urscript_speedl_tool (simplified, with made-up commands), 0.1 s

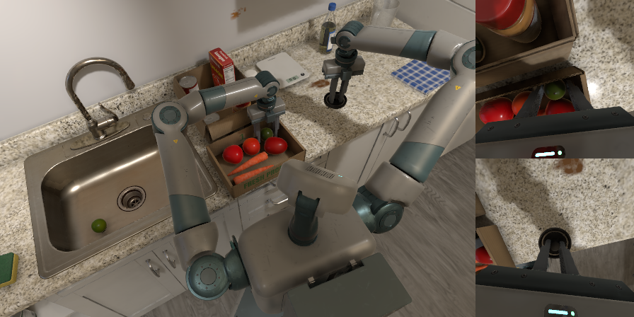R 300 836 866, 0 100 0, 100 0 9, 22. L 35 940 788, 0 100 -1, 94 0 34, 60. Base. Camera 1113, -7 81 59, 100 8 0

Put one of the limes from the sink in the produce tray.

right: speedl(in_tool([0.000, 0.000, 0.000, 0.00, 0.00, 0.00]), a=5)
right: rq_move(254)
left: speedl(in_tool([-0.001, -0.004, -0.055, 0.00, 0.00, 0.00]), a=5)
left: rq_move(135)
set_base([0.000, 0.000, 0.00])
